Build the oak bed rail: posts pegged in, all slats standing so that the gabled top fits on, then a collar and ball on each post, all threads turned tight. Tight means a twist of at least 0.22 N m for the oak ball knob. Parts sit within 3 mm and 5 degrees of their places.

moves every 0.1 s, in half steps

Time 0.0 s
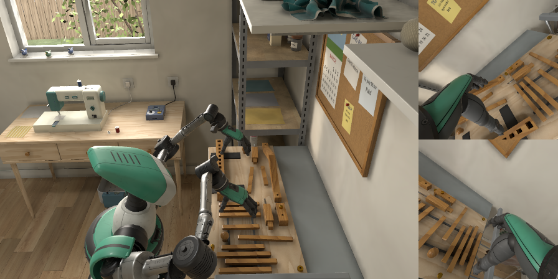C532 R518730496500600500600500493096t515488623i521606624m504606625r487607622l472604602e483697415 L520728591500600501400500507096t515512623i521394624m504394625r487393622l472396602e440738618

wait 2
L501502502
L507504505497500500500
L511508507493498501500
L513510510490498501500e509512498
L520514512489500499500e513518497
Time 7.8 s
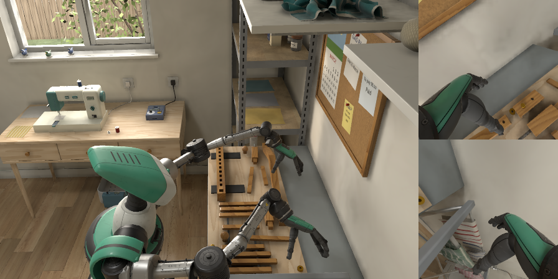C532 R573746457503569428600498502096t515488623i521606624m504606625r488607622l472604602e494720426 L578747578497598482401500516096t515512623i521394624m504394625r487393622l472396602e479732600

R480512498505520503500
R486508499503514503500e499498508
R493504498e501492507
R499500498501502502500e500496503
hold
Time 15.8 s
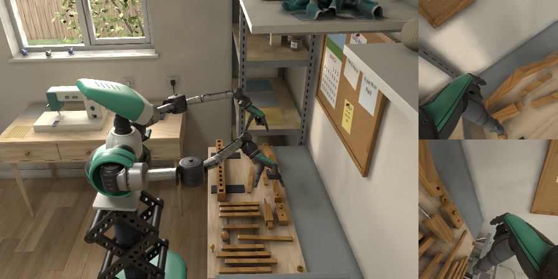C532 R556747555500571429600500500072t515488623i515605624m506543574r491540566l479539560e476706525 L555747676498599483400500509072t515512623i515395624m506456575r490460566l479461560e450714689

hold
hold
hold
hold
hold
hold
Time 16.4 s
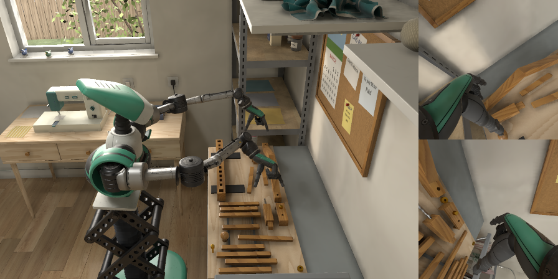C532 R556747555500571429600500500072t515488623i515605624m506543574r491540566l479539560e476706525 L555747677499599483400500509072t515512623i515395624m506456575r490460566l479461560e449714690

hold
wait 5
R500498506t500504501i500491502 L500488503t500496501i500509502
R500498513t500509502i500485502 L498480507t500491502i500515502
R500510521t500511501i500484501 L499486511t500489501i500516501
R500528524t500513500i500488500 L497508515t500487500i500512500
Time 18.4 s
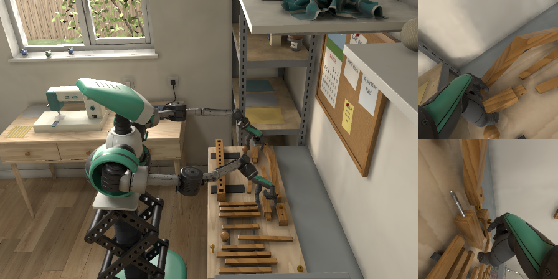C532 R557781560500571430600500501036t515512625i515582626m506544574r490540566l478539560e473726536 L555780680499598483400500509036t515488625i515418626m506456574r490460566l478461560e448725688

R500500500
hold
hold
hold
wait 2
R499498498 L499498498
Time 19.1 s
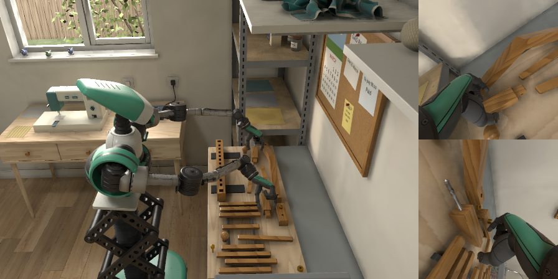C532 R557781560500571430600500501036t515512625i515582626m506544574r490540566l478539560e472726536 L555780680499599483400500509036t515488625i515418626m506456574r490460566l478461560e448725688

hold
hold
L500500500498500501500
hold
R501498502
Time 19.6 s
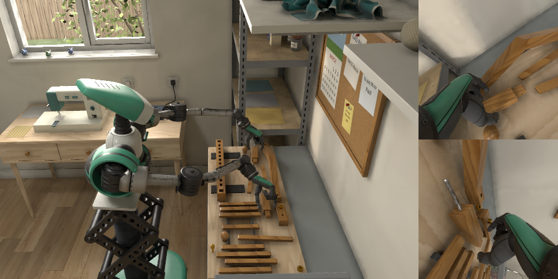C532 R557781560500571430600500501036t515512625i515582626m506544574r490540566l478539560e473726536 L555780680498598482400500509036t515488625i515418626m506456574r490460566l478461560e449725688

R499498514504500499500
R498498531510500499500
R497498552517500501500
R498496568520500502500
R497496561518498500500
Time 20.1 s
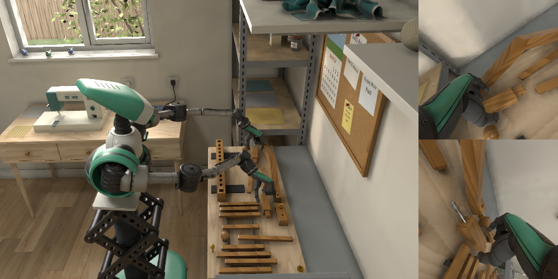C532 R556781570500578438600500500036t515512625i515582626m506544574r490540566l478539560e471725543 L555780680498598482400500509036t515488625i515418626m506456574r490460566l478461560e449725688

R498496541513498500500
R500498518507500499500
hold
hold
hold
hold
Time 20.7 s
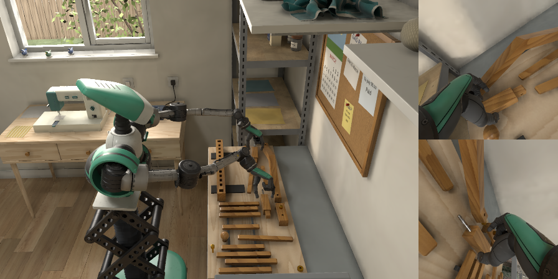C532 R556780576501582443600500501036t515512625i515582626m506544574r490540566l478539560e470725546 L555780680498598482400500509036t515488625i515418626m506456574r490460566l478461560e449725688

L499518498t500495500i500505500
L499538496
L499540496499498498500i500505500
L500530497t500496500i500505500
L499516498t500496500i500505500
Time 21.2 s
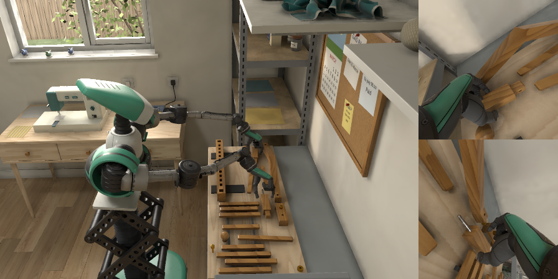C532 R556781576501582443600500501036t515512625i515582626m506544574r490540566l478539560e470725546 L555787680499598482400500508028t515483625i515424626m506456574r490460566l478461560e449728687

Lt500496500i500505500
Lt500495500i500506500
Lt499495500i499506500
L500500500t499495500i499506500
Lt500499500i500502500
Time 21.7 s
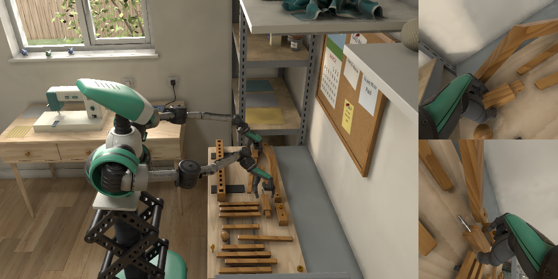C532 R556780576501582443600500501036t515512625i515582626m506544574r490540566l478539560e470725546 L555788679499598482400501508019t515478625i515431626m506456574r490460566l478461560e449729686

Lt500493498i501507498m500500499r500500499l501500499
Lt501486496i502514496m500500497r500500497l501500497
L499492498t502482495i503518494
L499482498m500500497r500500497l501500497
L500468500503500500500t501482496m500500497r500500497l501499497
L496458501506500500500i502517495m500500497
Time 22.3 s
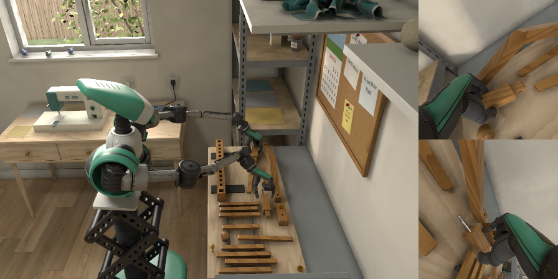C532 R556780576501582443600500501036t515512625i515582626m506544574r490540566l478539560e470725546 L555784679499599483400500508017t515476624i516433625m507456570r490460561l479460555e448727687

L488448502512500498500m500500497r500500497l500500498e485470523
L483446504517500499500t502482495m500500497r500500497l500500498
R498498501 L475446505526498499500
L468450506531498500500m500500497r500499498l500499498
L464454507537500500500
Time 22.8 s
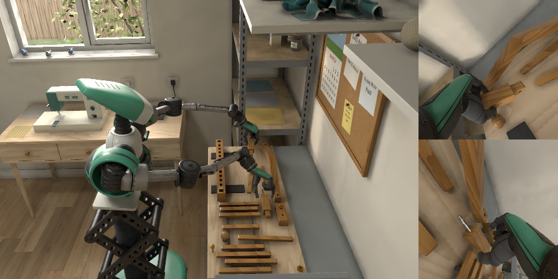C532 R556780576501582443600500501036t515512625i515582626m506544574r490540566l478539560e470725546 L548771682500600505400500506016t515476624i515433625m507456565r490459558l479460552e442720694

L462456508538500499500t502482496m500500497r500499498
L462456508538498499500
L462456508538498499500m500499498r499499499l500499499
L464456507538498502500
L463458506538498502500
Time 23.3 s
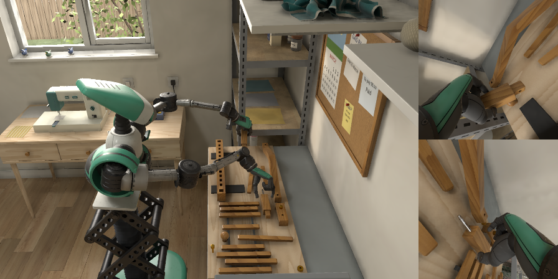C532 R556780576501582443600500501036t515512625i515582626m506544574r490540566l478539560e470725546 L538759686501592540400499504017t515476624i515433625m507455562r490458556l478458551e436715698

L464458507538500499500r500498499
L462462508538500499500
L459468511540498500500
L458474509540498500500
L455484512538498499500
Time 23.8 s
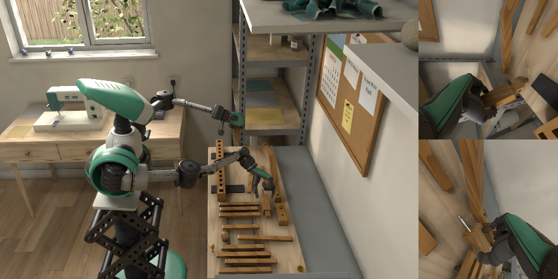C532 R556780576501582443600500501036t515512625i515582626m506544574r490540566l478539560e470725546 L528750689501571570400499503017t515476624i515433625m507455562r490457556l478458551e431713701

L452492515538498499500
L449500514540498500500
L449502514540498500500
L448504516538498499500
L448506516537498500500
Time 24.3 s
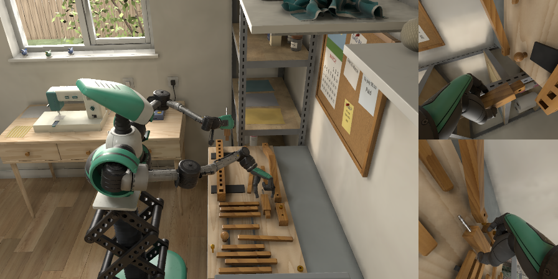C532 R556780576501582443600500501036t515512625i515582626m506544574r490540566l478539560e470725546 L514749695501542591400500501017t516476624i515433625m507455562r490457556l478458551e425714703

L451510516537498500500
L456514516534498500500
L466516513526498499500
L475518508518498500500
L485516505
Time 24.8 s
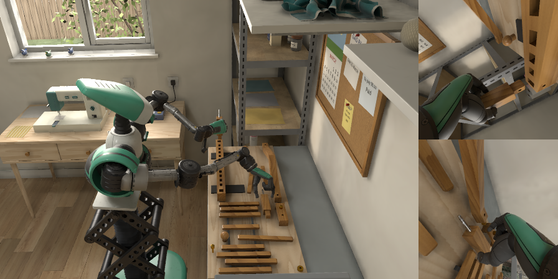C532 R556780576501582443600500501036t515512625i515582626m506544574r490540566l478539560e470725546 L505752698500519598400500500017t516476624i515433625m507455562r490457556l478458551e421715704

L493514501506500500500
hold
L500502500
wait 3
L500500500
L500504500497498500500
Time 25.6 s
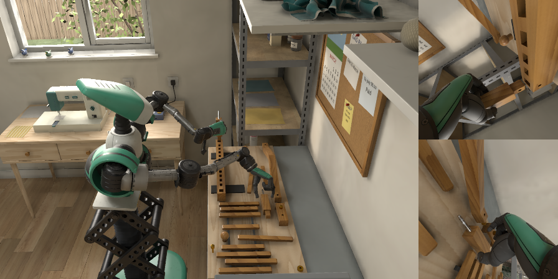C532 R556780576501582443600500501036t515512625i515582626m506544574r490540566l478539560e470725546 L505754698500518598400500500017t516476624i515433625m507455562r490457556l478458551e421716704

L498508501
L500508503498496501500
L500510503
L500510500
L499510498
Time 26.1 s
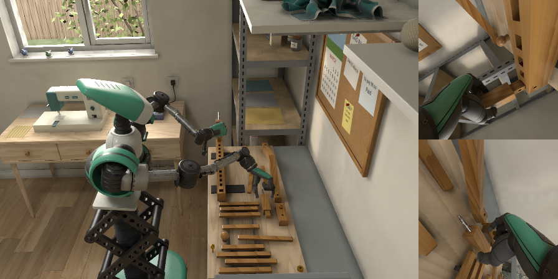C532 R556780576501582443600500501036t515512625i515582626m506544574r490540566l478539560e470725546 L504757699497519598400500497017t516476624i515433625m507455562r490457556l478458551e422717703

L499510498
L500510500e503498500
L500512500e506494500
L499510498e504500499
L499510498e502506499
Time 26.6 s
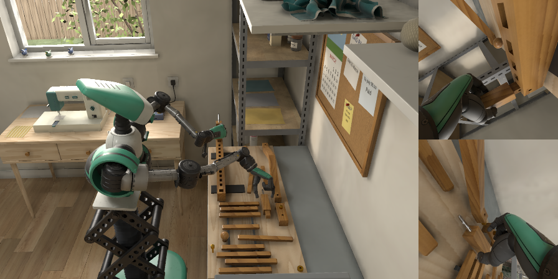C532 R556781576501582443600500501036t515512625i515582626m506544574r490540566l478539560e470725546 L504760699497519598400500497017t516476624i515433625m507455562r490457556l478458551e424717703

L500510500e500504500
L500510500e504502499
L499512498
L499510498
L500508500
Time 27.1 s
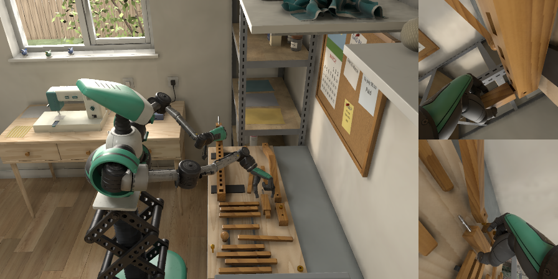C532 R556780576501582443600500501036t515512625i515582626m506544574r490540566l478539560e470725546 L504763699497519598400500497017t516476624i515433625m507455562r490457556l478458551e424718703

L500508500
L499506498
hold
L500500500
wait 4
L500502500
hold
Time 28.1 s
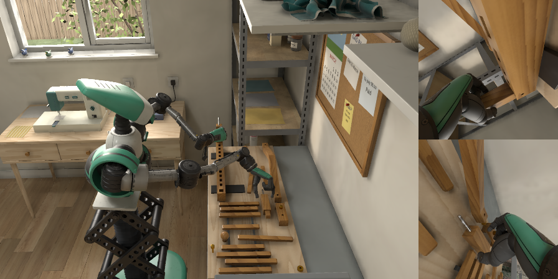C532 R556780576501582443600500501036t515512625i515582626m506544574r490540566l478539560e470725546 L505764699497519598400500497017t515476624i515433625m507455562r490457556l478458551e425719702

hold
R500518494t500503500i500497500 Lt501486497i502512497
R501536489t500505500i500495500 L499500498t500495499i500504499
R500538487 L500500497t500501500i500499500
R499528490t500504500i500495500 L500500494i500499500
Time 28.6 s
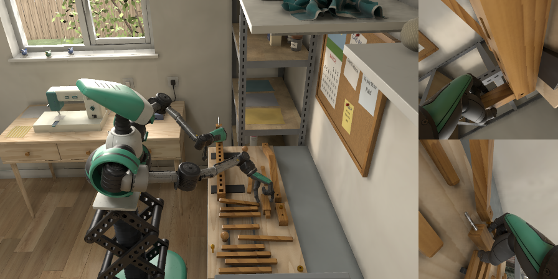C532 R556787574501582443600500501029t515516625i515577626m506544574r490540566l478539560e469727546 L504764699497519598400500497019t515478625i515431625m507455562r490457556l478458551e425719702

R499516496t500504500i500494500 L501498489t500502500i500499500
Rt501504500i500494500 L500494479t500502500i500498500
Rt502504500i500494500 L500492463t500505500i500494500m500500502r500501501l500501501
Rt502504500i500499500 L502488451497500500500t500505500i500493500m500501506r500501502
Rt502504500 L504486444492500499500m500502507r500502506l501502505
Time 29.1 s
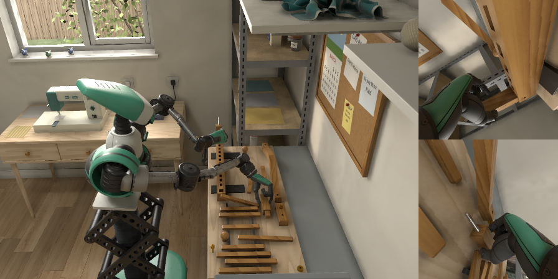C532 R556788574501582442600500501020t513522624i515571626m506543574r490540566l478539560e469728546 L505763690498521598400500498027t515483625i515424625m507456566r490458557l478459552e429720701

Rt502504500 L506482442484500500500m500501507r500501504l501501504
Rt502504500 L506482445476500500500m500500506r500501506
R500498500i500495499 L510480450467500499500r500501505l501501503
R500490500t501506499i501490498m500500497r500500498l501501498 L509478453463500500500
R500480500r500500497 L511478454460500500500l500501502
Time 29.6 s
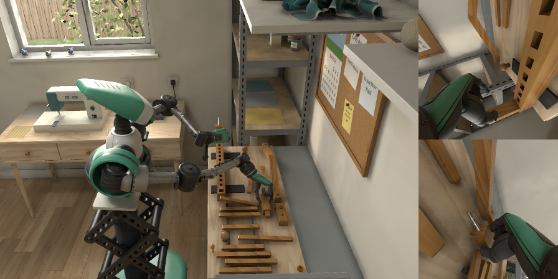C532 R556787574501582443600500501017t515525624i515570625m506544573r490540565l479539559e469728546 L507759675498546589400499498029t515484625i515423625m507456574r490460565l479461558e434720699

R499458498503500500500t501508498i501491498m500500497l501500497 L509480455460500500500r500500501l500500502e509484498
R499438498506500500500m500500497r500500497l500500498 L509480455462500498500m500500501
R497418497513500500500t500509498i500491499m500500497r500500497l500500498e523462446 L509478455462500498500
R496404498521500500500t500510498i501490498m500500497r500500497l500500498e522456436 L509480455460500500500
R493392495530500501500t500512497i501488497m500500497r500500497l501501498e518458429 L509480455460500500500
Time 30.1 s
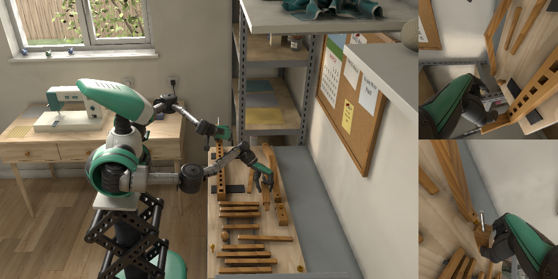C532 R556768574501588453600499501016t515525624i515569626m506544568r490540561l479540555e474721534 L510755662499574567400499499029t515484625i515423625m507457574r490460566l479461559e435717698

R492386497535500501500t501514497i502486497m500500497l501501498e512462431 L509482455460500500500
R492382497535502501500t501516496i502485496m500500497r500501497l500501498e506466442 L510480457462500498500
R492384497535502501500t501517495i502484495m500500497l500500498e502468451 L510482457462498498500
R492386497537500503500i502483495m500501498r500501498l500500498e502466456 L509482458460500500500
R493390498537500503500m500501498l500501498e500468466 L509482458460500500500
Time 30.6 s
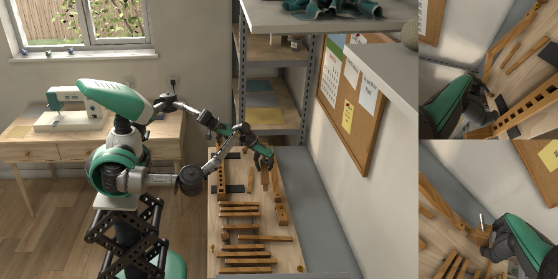C532 R553737574501599485600499501016t515526624i515569625m506544564r490541557l479541552e476712518 L512751649499593536400499499029t515484625i515423625m507457574r490460566l479461559e436716698

R498404504537500500500m500501499r500501499e499478477 L509482458460500500500
R499424511537500500500e499486483 L509484458462500498500
R487454519537500500500 L510486462465500499500
R467478523537502500500r499501499 L510486465467500499500
R435494516538502502500 L506490474476500500500
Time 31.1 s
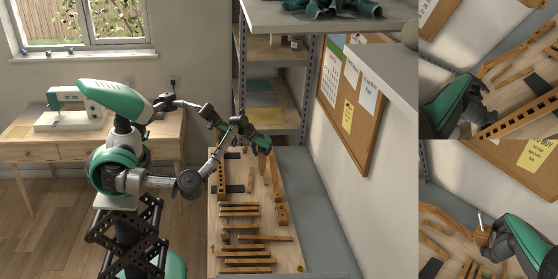C532 R548723580501598519600499500016t515526624i515569625m506545563r490542556l478542551e475711511 L515747638500600505400500499029t515484625i515423625m507457574r490460566l479461559e435715699

R407498508538500502500 L503494485484500500500
R393500504535500501500e472556427 L499496493
R389502505535500501500e467554431 L499498496497500500500
R389504505537500503500
R396512505537500503500
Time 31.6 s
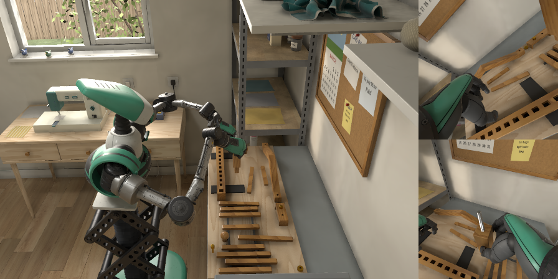C532 R520724583502586551600498499016t515525624i515569625m506545563r490542556l478542551e467726493 L515747636499600499400499499029t515484625i515423625m507457574r490460566l479461559e435716699

R413532506538498502500
R432556503538498502500
R453582501538500502500
R470598499537500503500
R482598500531500502500e417556461
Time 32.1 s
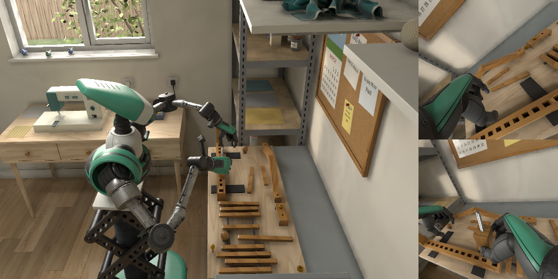C532 R506742585501564576600499500016t514526624i515569625m506545563r490542556l478542551e448746480 L515747636500600500400500499029t515484625i515423625m507457574r490460566l479461559e435716699

R487586500524500500500e433538473
R493560501513500500500
R496536501506500500500 L498500501
R498514501t501517496r500501500
R500504500
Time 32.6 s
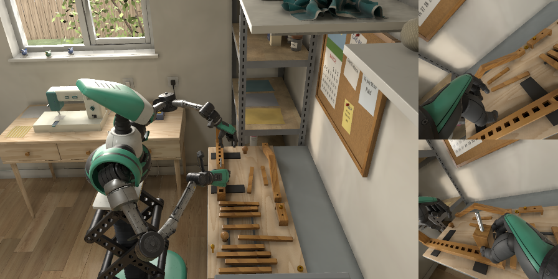C532 R505753585501557582600499500016t514525624i515569625m506545563r490543556l478542551e438752476 L515747636500600500400500499029t515484625i515423625m507457574r490460566l479461559e435715699

hold
hold
hold
R500498500497500500500
R500496500494500500500
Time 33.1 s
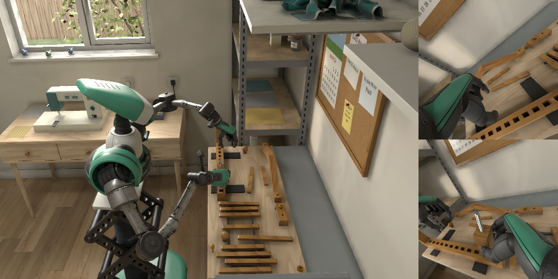C532 R505753585501559581600499500016t513525624i515569625m506545563r490543556l478542551e438752476 L515747636500600500400500499029t515484625i515423625m507457574r490460566l479461559e435715699

R499494498487500500500
R499492498482500500500
R500492500479500500500
R500494500479500500500
R500496500483500501500
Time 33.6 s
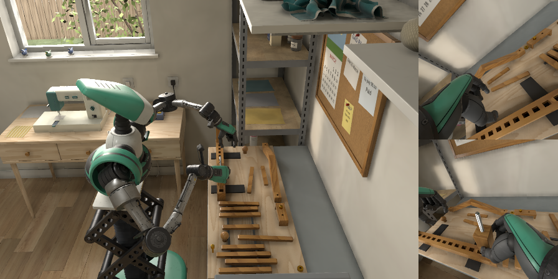C532 R505753584501571570600500499016t513525624i515569625m506545563r490543556l478542551e444750478 L515747636500600500400500499029t515484625i515423625m507457574r490460566l479461559e435715699

R500496500487500500500
hold
hold
hold
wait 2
R500502500
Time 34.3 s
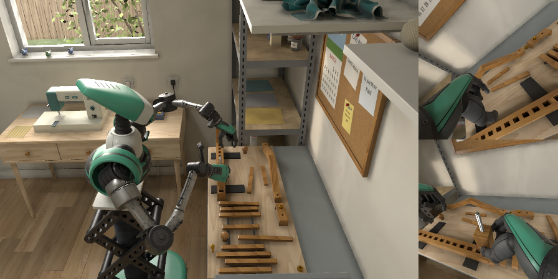C532 R505752584501574567600500499016t513525624i515569625m506545563r490543556l478542551e446749480 L515747636500600500400500499029t515484625i515423625m507457574r490460566l479461559e435715699

R500504500
R500506500500500503500
R500508500
R500510500
R500512500
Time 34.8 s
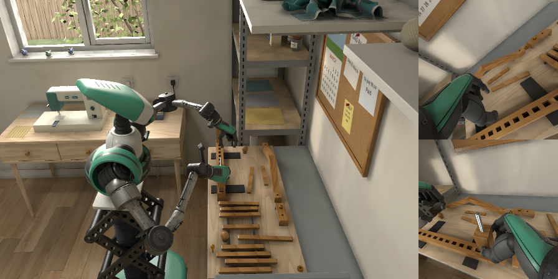C532 R505755584500574567600501499016t513525624i515569625m506545563r490543556l478542551e445749480 L515747636500600500400500499029t515484625i515423625m507457574r490460566l479461559e435715699

R499510498
R499510498
R500510500
R500510500
R500510500
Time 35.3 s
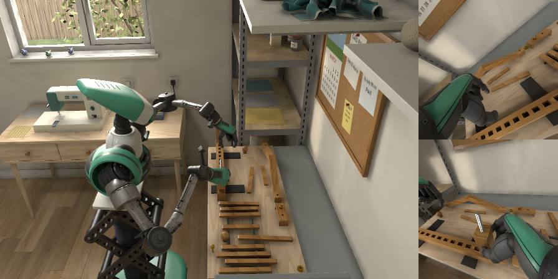C532 R505758584500574567600501499016t513525624i515569625m506545563r490543556l478542551e444750480 L515747636500600500400500499029t515484625i515423625m507457574r490460566l479461559e435715699

R500510500t503518495
R500510500
R499510498
R499510498
R500510500
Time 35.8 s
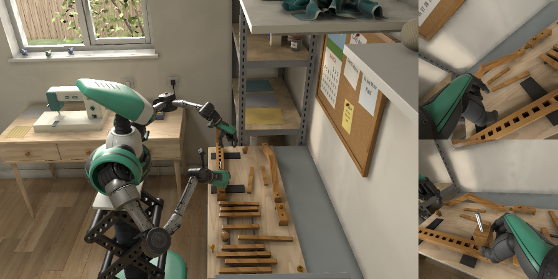C532 R505761584500574567600501499016t514526624i515569625m506545563r490543556l478542551e443751479 L515747636500600500400500499029t515484625i515423625m507457574r490460566l479461559e435715699

R498510501
R498508501
R500506500
hold
hold
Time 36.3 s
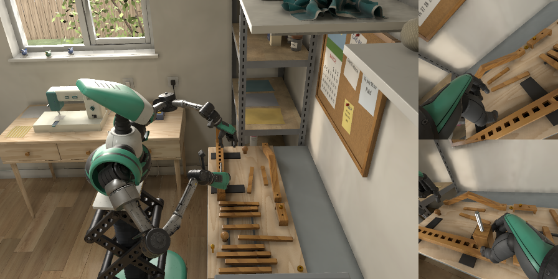C532 R505763584500574567600501499016t514526624i515569625m506545563r490543556l478542551e442752479 L515747636500600500400500499029t515484625i515423625m507457574r490460566l479461559e435715699

R499500498t502513497i502488497 L505500490502504499500t500497500i500503500
R499498498t501504499i501496499 L513500481505508496500t500495500i500505500
Rt500499500i500501500 L521500466508514494500t500495500i500505500
R500496497t500499500 L531500453511520491500t500495500i500504500
R500492494t500498500i500501500 L539500438515526490500t501495499i501505499m500500499
